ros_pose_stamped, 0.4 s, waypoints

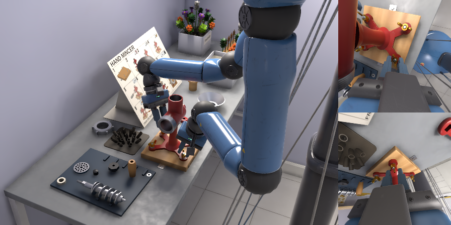R 462 -106 75, -40 23 -89, -55 -83 3, 20. L 329 -8 62, 33 -19 -93, -94 -9 -32, 20. Base. Camera -40 945 901, 34 -76 -55, -91 -42 1
right_pose: {position: {x: 0.4619, y: -0.1060, z: 0.0751}, orientation: {x: -0.929, y: 0.283, z: 0.231, w: 0.054}}
right_gripper: {position: 0.0197}
left_pose: {position: {x: 0.3287, y: -0.0084, z: 0.0618}, orientation: {x: -0.715, y: 0.672, z: -0.188, w: 0.044}}
left_gripper: {position: 0.0200}
base: {forward: 0.0000, left: 0.0000, turn_left: 0.000}

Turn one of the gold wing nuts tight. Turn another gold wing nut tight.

right_pose: {position: {x: 0.4624, y: -0.1054, z: 0.0759}, orientation: {x: -0.964, y: -0.119, z: 0.190, w: 0.142}}
left_pose: {position: {x: 0.3288, y: -0.0090, z: 0.0754}, orientation: {x: -0.902, y: 0.386, z: -0.190, w: -0.021}}
base: {forward: 0.0001, left: 0.0000, turn_left: 0.000}
